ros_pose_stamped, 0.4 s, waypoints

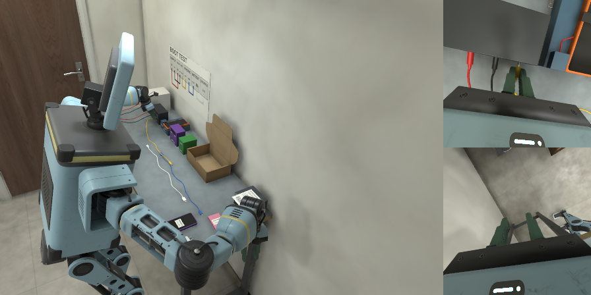R 421 -501 966, -7 -26 -96, -96 27 0, 36. L 516 707 907, 33 -1 -94, -1 -100 1, 9. Base. Camera -75 -969 1907, 47 67 -57, 85 -52 7
right_pose: {position: {x: 0.4211, y: -0.5014, z: 0.9661}, orientation: {x: 0.599, y: -0.789, z: 0.082, w: 0.107}}
right_gripper: {position: 0.0365}
left_pose: {position: {x: 0.5155, y: 0.7072, z: 0.9073}, orientation: {x: 0.986, y: -0.004, z: 0.169, w: 0.004}}
left_gripper: {position: 0.0089}
base: {forward: 0.0000, left: 0.0000, turn_left: 0.000}

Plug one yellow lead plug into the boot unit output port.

right_pose: {position: {x: 0.4214, y: -0.5013, z: 0.9661}, orientation: {x: 0.599, y: -0.789, z: 0.082, w: 0.107}}
left_pose: {position: {x: 0.5261, y: 0.7080, z: 0.9075}, orientation: {x: 0.985, y: -0.003, z: 0.171, w: 0.003}}
left_gripper: {position: 0.0000}
base: {forward: -0.0001, left: -0.0001, turn_left: 0.000}
